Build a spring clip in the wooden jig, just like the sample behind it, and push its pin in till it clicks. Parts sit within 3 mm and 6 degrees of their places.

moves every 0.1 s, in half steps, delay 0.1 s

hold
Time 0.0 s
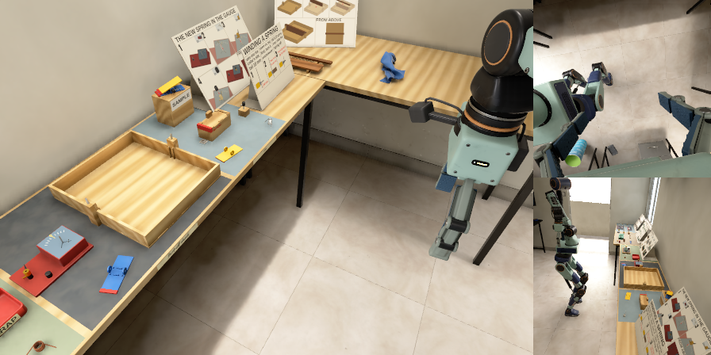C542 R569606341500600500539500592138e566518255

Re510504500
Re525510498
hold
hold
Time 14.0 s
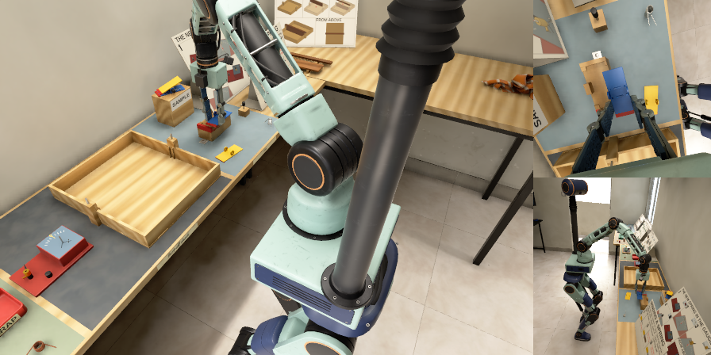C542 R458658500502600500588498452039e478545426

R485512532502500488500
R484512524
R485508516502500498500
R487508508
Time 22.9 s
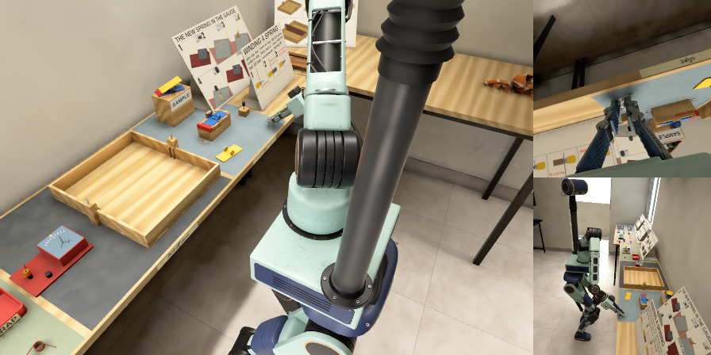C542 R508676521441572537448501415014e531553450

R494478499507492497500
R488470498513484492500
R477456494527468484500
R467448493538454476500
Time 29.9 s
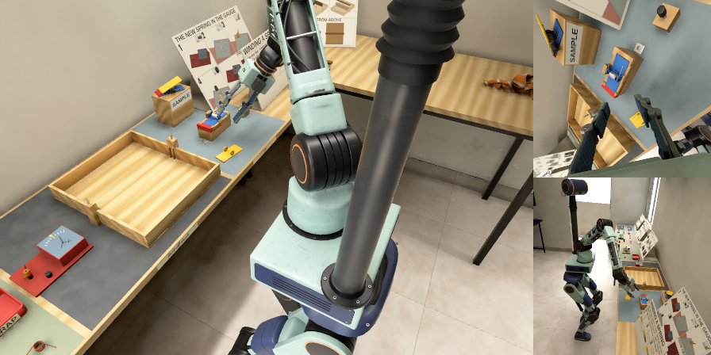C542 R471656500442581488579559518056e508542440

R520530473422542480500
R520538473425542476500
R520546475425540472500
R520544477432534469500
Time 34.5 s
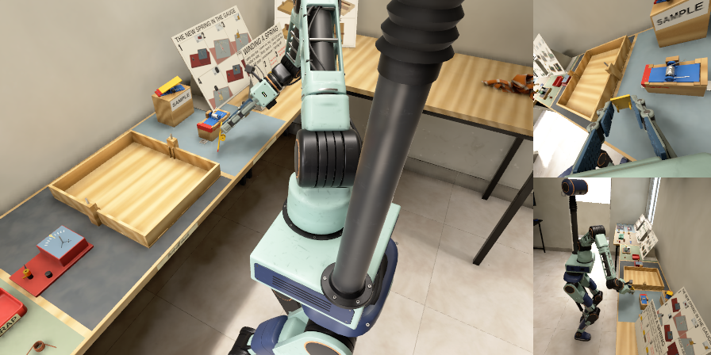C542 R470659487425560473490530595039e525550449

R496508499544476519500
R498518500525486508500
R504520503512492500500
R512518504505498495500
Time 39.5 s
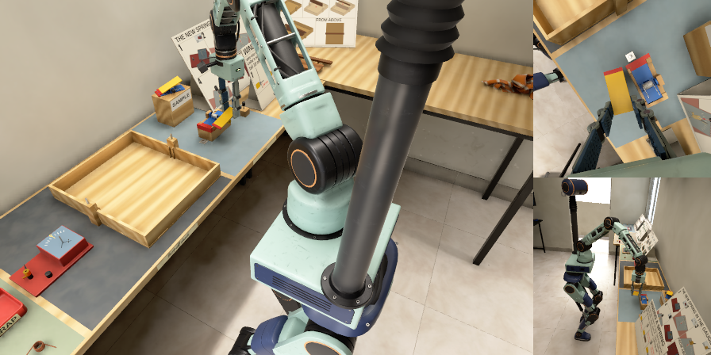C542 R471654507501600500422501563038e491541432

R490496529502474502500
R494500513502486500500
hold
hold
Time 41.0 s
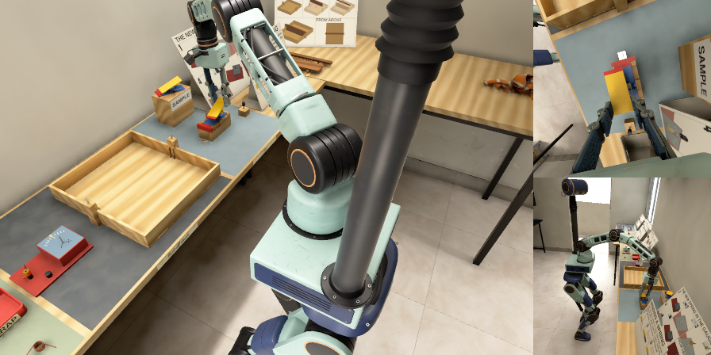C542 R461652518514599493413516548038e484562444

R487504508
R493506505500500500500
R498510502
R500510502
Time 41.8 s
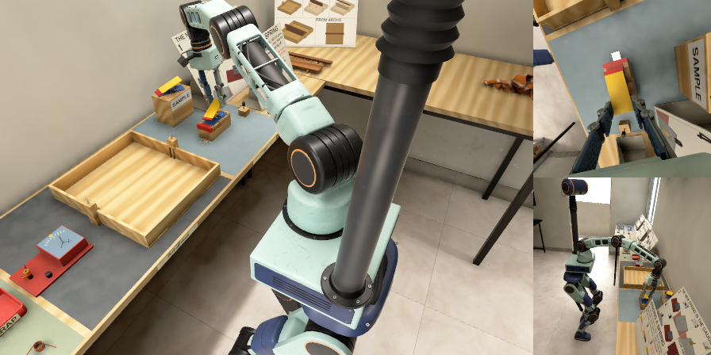C542 R457655520516598493414518547038e482571447

R504502499508500515500
R507504497511500520500
R507506495509500518500
R505506495504500511500
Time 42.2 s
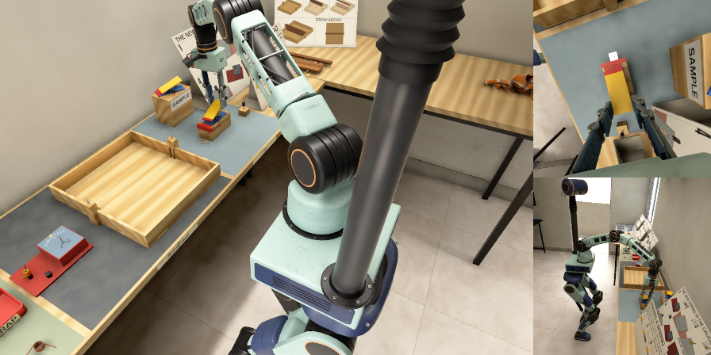C542 R458656520506600499412506548038e486559443

R502510498
R502510498
R500510500
R500506500
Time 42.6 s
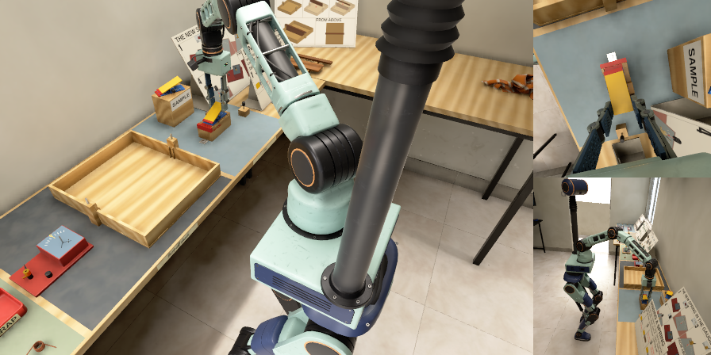C542 R459658519501600501412500548038e488556442

R500504500
R500502500
hold
hold
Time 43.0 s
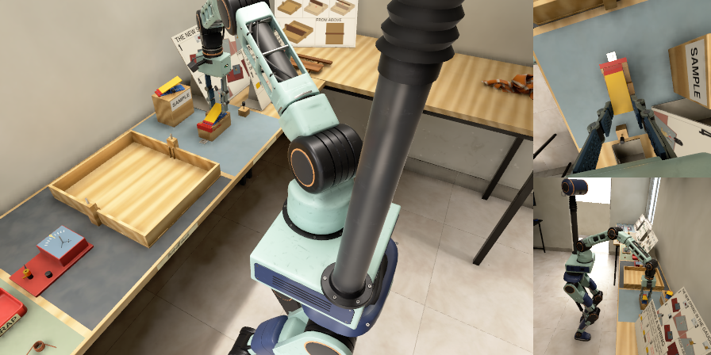C542 R459659519501600501412500548038e488557442

hold
R500500500500500500513
hold
hold
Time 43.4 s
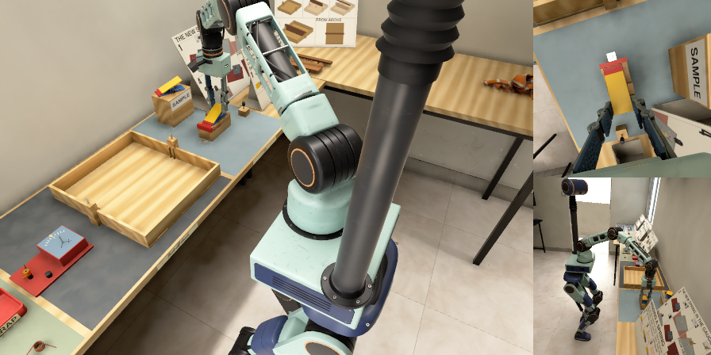C542 R459659519501600501412500548041e488557442

hold
hold
hold
R500486500
R502472500502500498500
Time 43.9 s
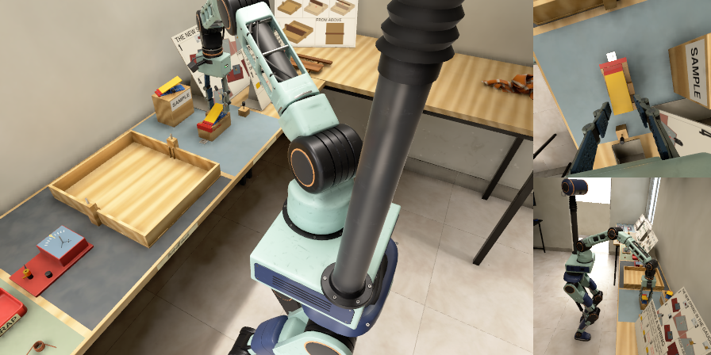C542 R459659519501600501412500548051e488557442

R505460505507500497500
R511462510511500496500
R523482522520500487500e481476469
R536506532531500481474e465480462
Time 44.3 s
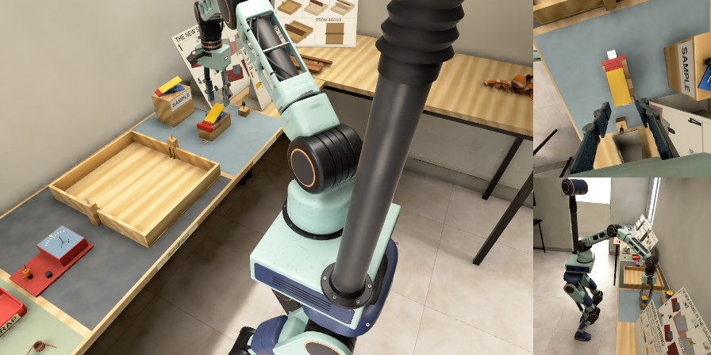C542 R460651520503600506412500548051e488552439

R548522544544500474500
R557530553553500472500
R553532551551500471500
R544530541542500476500
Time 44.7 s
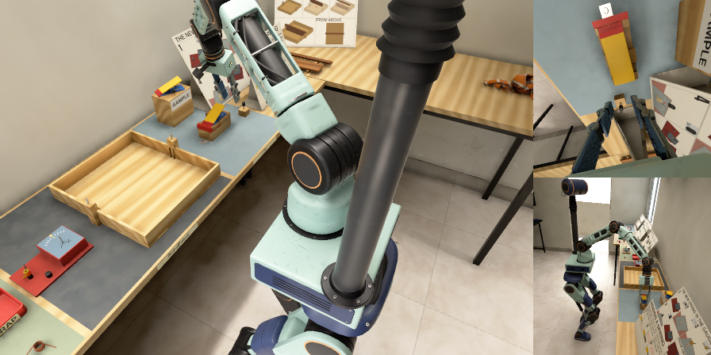C542 R470655530520592535412500548034e478550431

R530522529531500483500
R519514519520500489500
hold
hold
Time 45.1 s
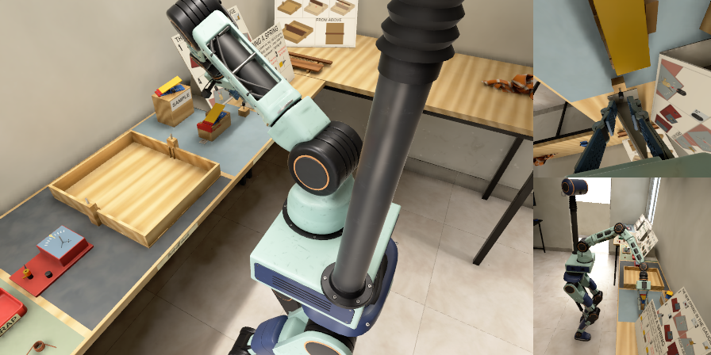C542 R477660537531578555412501548025e466557425

hold
R500500500500500498500
hold
hold
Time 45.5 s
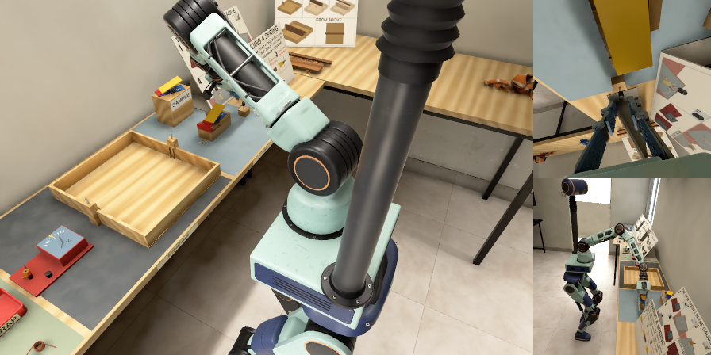C542 R478660537531577556412501548025e465558424

R502500500
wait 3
R500506502
R501514504
R503520509
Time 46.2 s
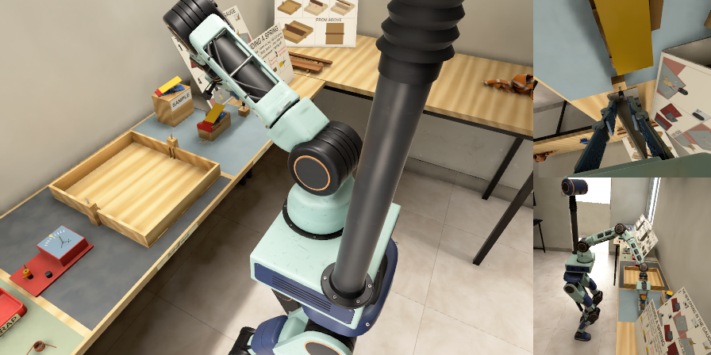C542 R478660537532577556412501548025e465558425

R503522509
R501520506
R501514504
hold
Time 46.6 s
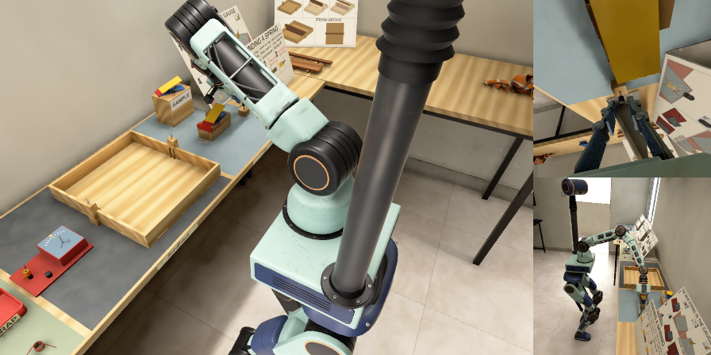C542 R478665539532577556412501548025e465562427

hold
R500500500500500500481
hold
hold
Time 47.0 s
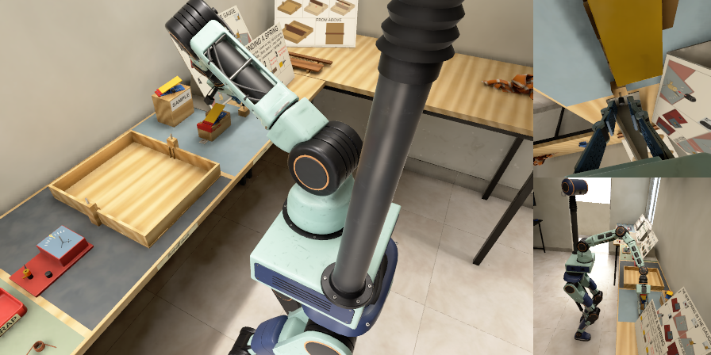C542 R479665539532576556412501548022e465562427

hold
hold
R500500500500500500496
hold
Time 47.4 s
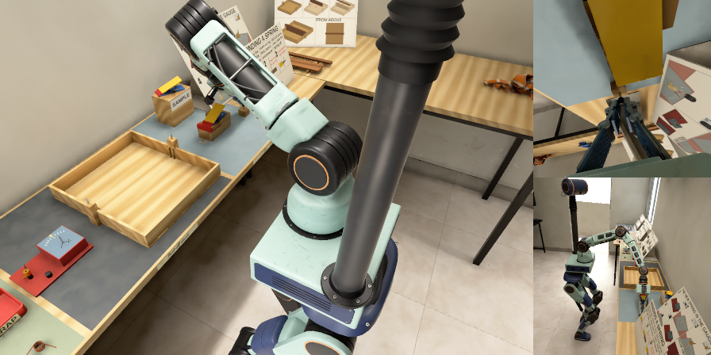C542 R479665539532577556412501548010e465562427

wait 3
R500490500
R500478500
R500468498
R500462498502502502500
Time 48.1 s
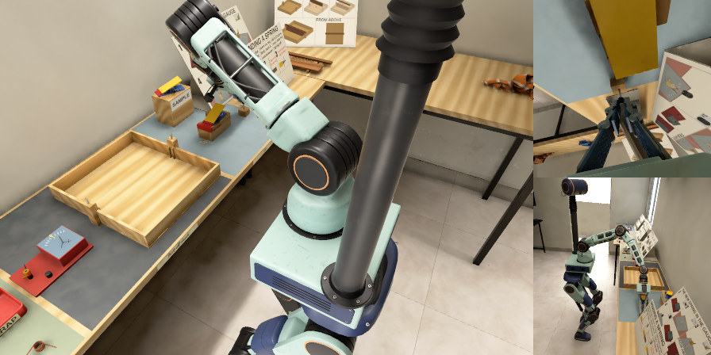C542 R479662539532576556412501548010e465561427

R499452492502506512500
R499446482502512527500
R499448465503524547500
R501458456502534565500
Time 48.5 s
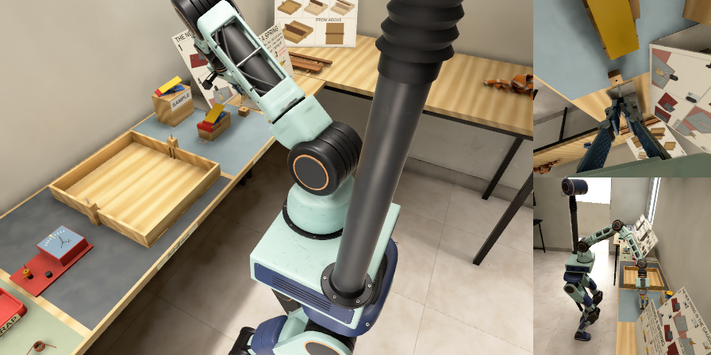C542 R478652536524580556417487554010e470551424

R500478449497540574500
R500492447492542578500e623428505
R497498455492536568500e614450507
R498498461490530555500
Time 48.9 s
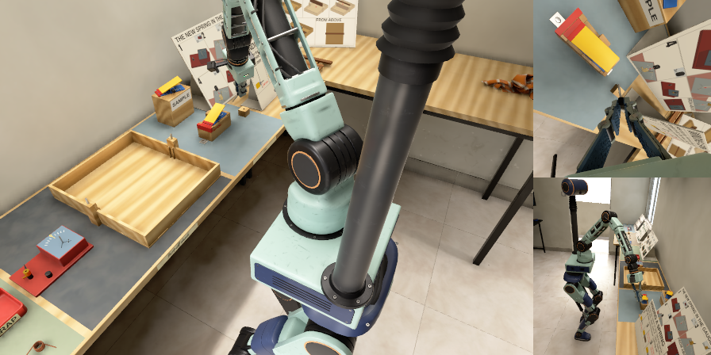C542 R479648525495585552454452575010e491533422

R499500465488526549500
R499502469486526549500
R499502469485524546500
R499502469483522544500
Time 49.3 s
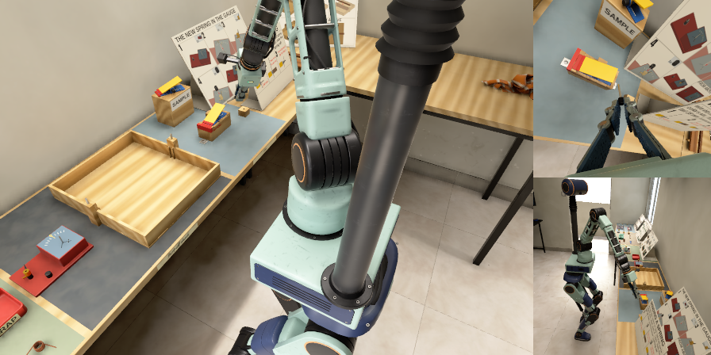C542 R478648517474584548490448585010e514527424

R499502469483522544500
R497506467478524549500
R497508465476526553500
R498516463474526553500
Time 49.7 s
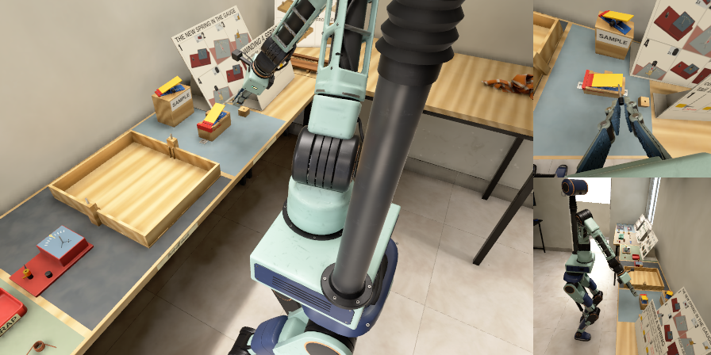C542 R478650509455578543522463590010e540530428

R499540465472524550500
R499564469472520548500
R497560479481514533500
R498544488491506517500
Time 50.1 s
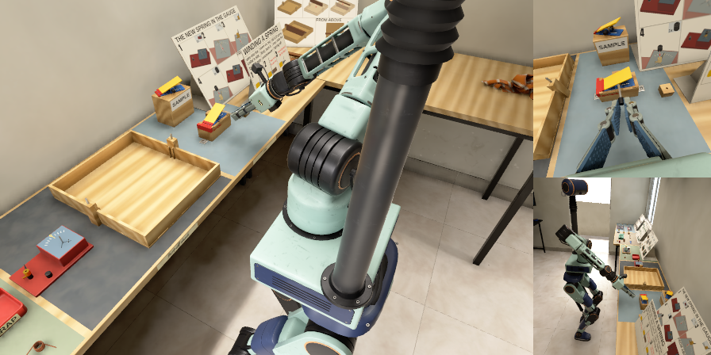C542 R477660502436567537546494589010e573553435

R497524493495502507500
R500508500
hold
hold
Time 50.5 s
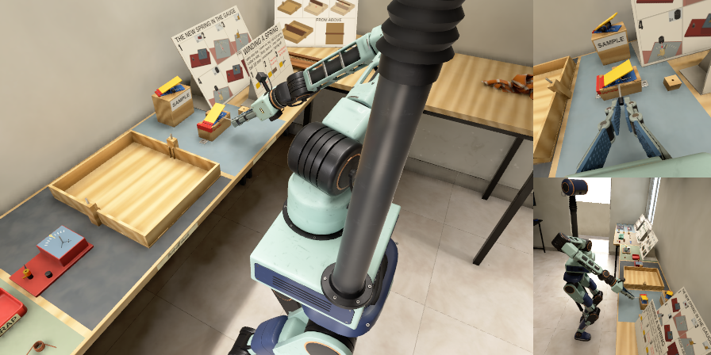C542 R477664500433565536547499588010e581564437

hold
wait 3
R497502504
R493504505502502498500
R491504505
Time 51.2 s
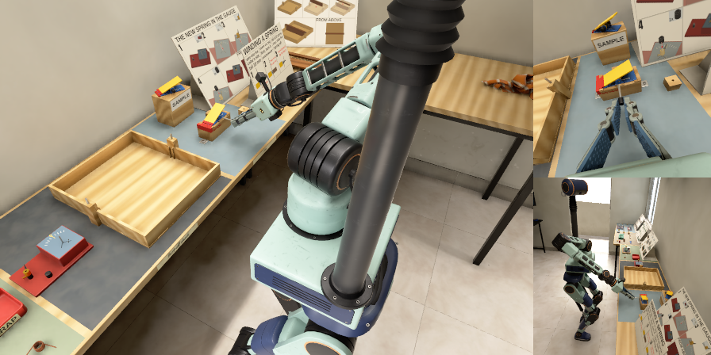C542 R476664501433565537547499588010e580564437

R491502505
R493502507
R491502507
R491500507
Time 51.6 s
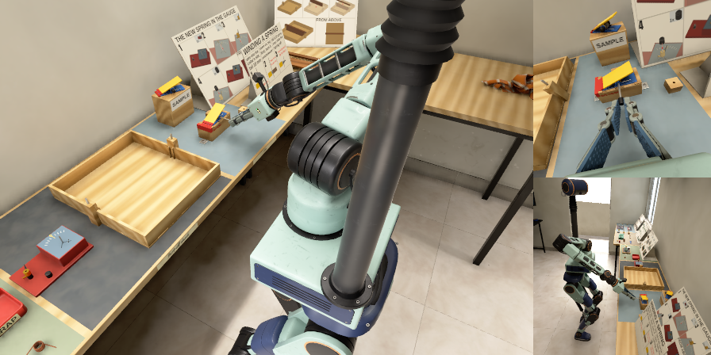C542 R474665502434565537548498588010e579566438

R491500505
R491500505
R489500506
R489500506
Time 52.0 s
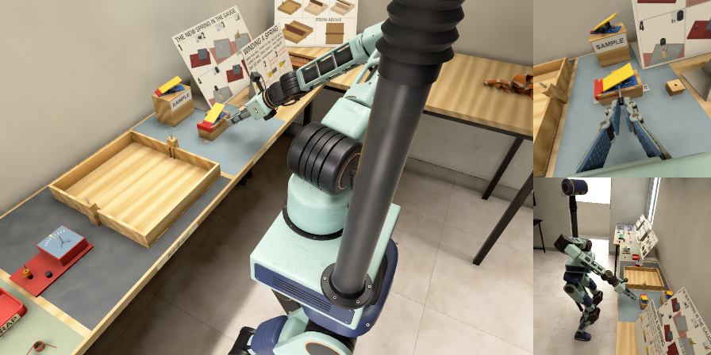C542 R472665503434565537548498588010e578566440

R491500505
R493500503
R493498503
hold
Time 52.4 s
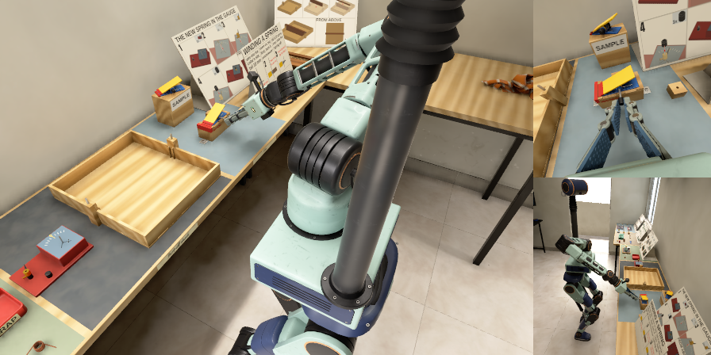C542 R471665504434565538548498588010e576566441

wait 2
R498500502
R493500503
R491500505
R489500506
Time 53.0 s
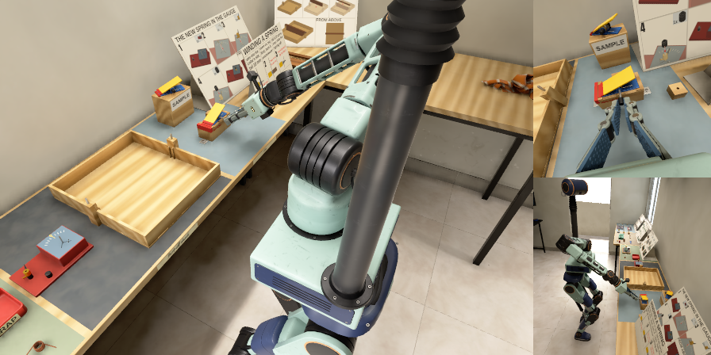C542 R470665505434565537548498588010e575566442

R489500506
R489500506
R487500508
R485500508
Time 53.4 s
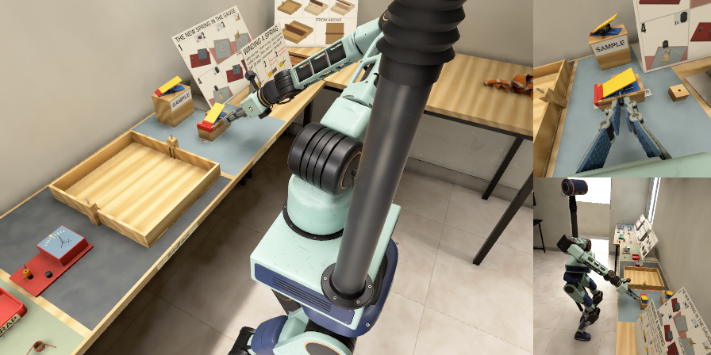C542 R469665506434565537548498588010e574566443

R482498509
R483498507
R483500507
R485500506
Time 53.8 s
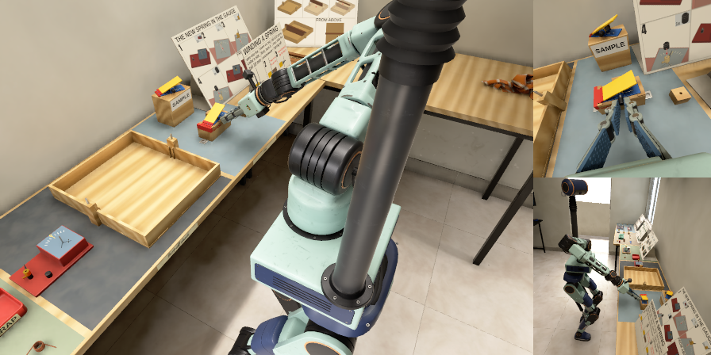C542 R467665507435566537548498588010e572565444

R487500506
R487498506
R487498506
hold
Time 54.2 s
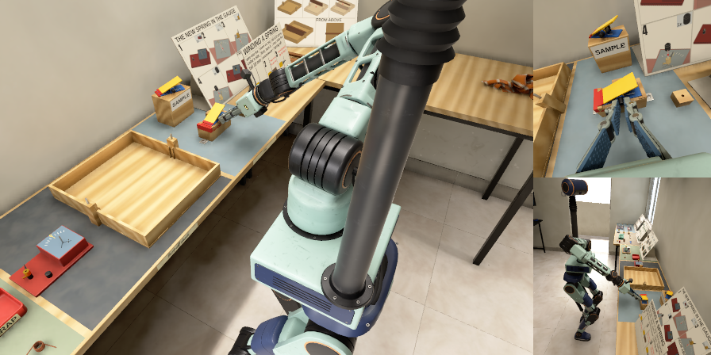C542 R465665508434566537548498588010e570566445

R487498506
hold
hold
R493498503
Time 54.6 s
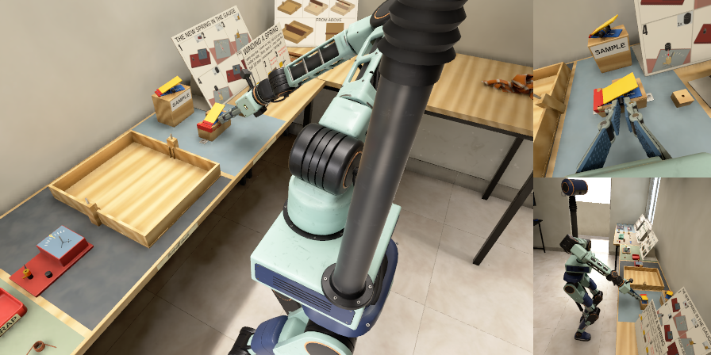C542 R465665508435566537548498588010e570565445

R498498500500500502515
hold
R500500500
hold
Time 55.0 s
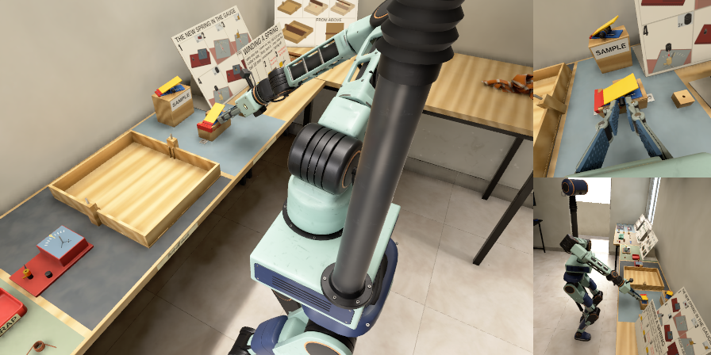C542 R465665508434566537548498588021e570565445

R502500498
R507494495
R513488492
R520476489
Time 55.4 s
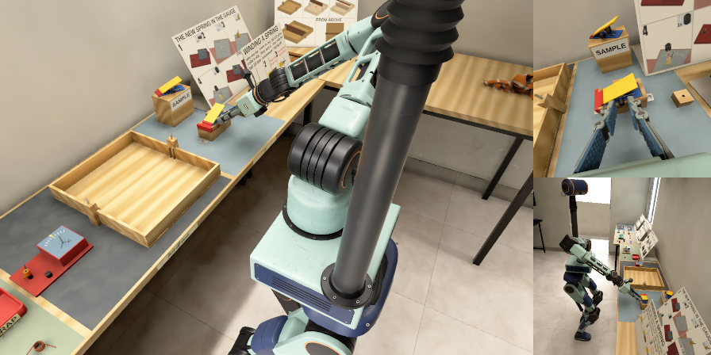C542 R466664507434565537548499588025e571565444

R522464487
R522450487
R520438487
R520432489
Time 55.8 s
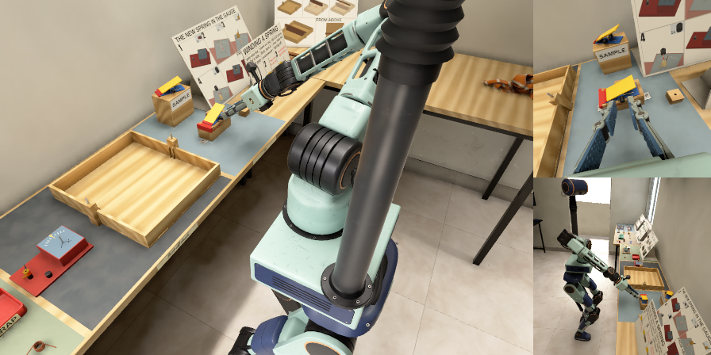C542 R471657505434565538548498588025e572556438

R520436489e471424451
R515452492
R509470495
hold
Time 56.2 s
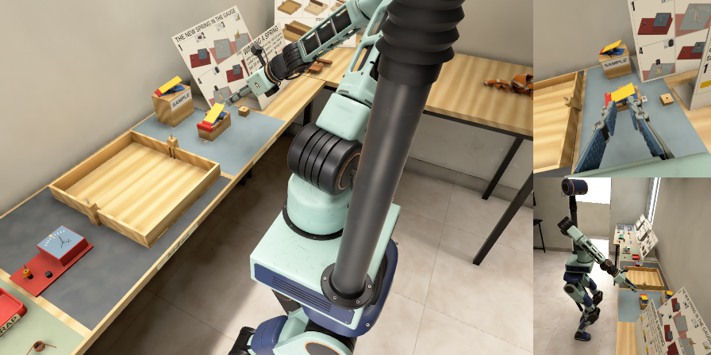C542 R475643502434565538548498587025e567541428

R500496500
hold
R500500500
hold
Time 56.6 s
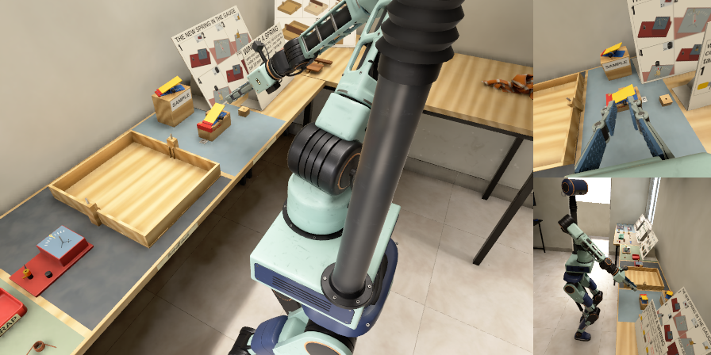C542 R475641502434565537548499588025e566539426

hold
hold
hold
hold
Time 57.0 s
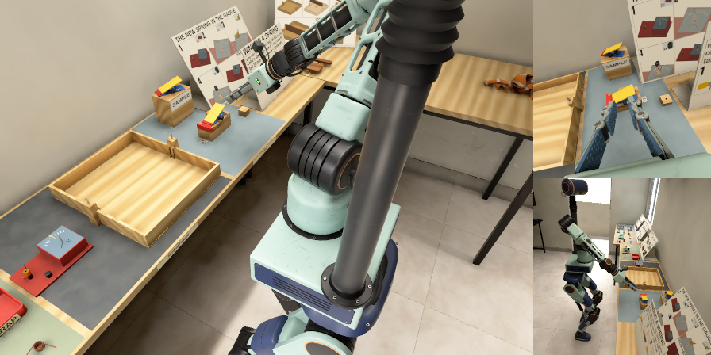C542 R475641502434565537548499588025e566539426

hold
hold
hold
hold
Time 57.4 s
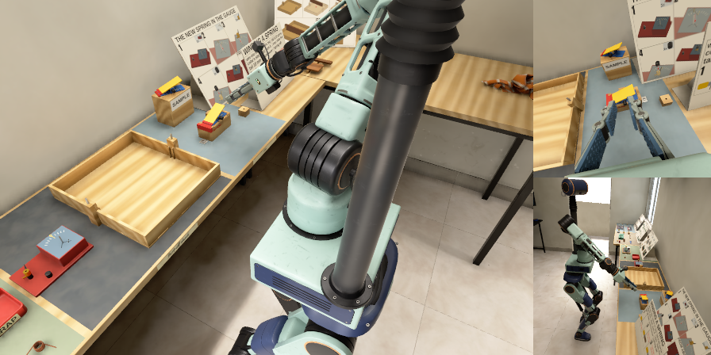C542 R475641502434565537548499588025e566539426

done
